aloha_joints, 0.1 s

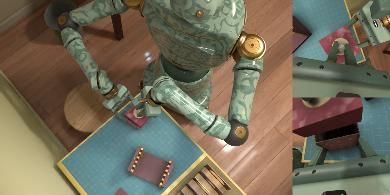R joints 75 50 -75 117 -109 56 -38, 482 -66 22, 11 71 -70, 99 -14 0, 77. L joints 98 22 -76 119 -145 104 10, 481 -16 125, 34 -32 -89, -77 -64 -7, 18. Torso joints 199. Base. Camera 748 167 1310, -26 -15 -95, -49 87 0
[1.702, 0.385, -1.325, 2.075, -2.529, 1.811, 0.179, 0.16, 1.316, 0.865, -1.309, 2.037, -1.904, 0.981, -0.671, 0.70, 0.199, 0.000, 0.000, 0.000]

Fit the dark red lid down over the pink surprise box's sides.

[1.695, 0.352, -1.334, 2.056, -2.549, 1.812, 0.190, 0.07, 1.316, 0.864, -1.309, 2.034, -1.902, 0.981, -0.674, 0.70, 0.199, 0.000, 0.000, 0.000]
